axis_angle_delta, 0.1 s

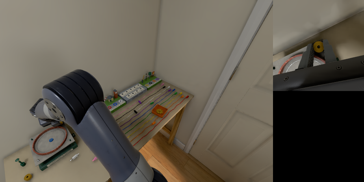R 617 137 869, 47 -7 -88, -14 -99 1, 24. Base. Camera 5 97 1428, 59 -52 -62, -66 -75 0

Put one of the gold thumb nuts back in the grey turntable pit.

position: 0.1 0.1 -0.1; rotation: 0.03 0.00 -1.00 21.5; gripper: 1.3
base: 0.0 0.0 0.0
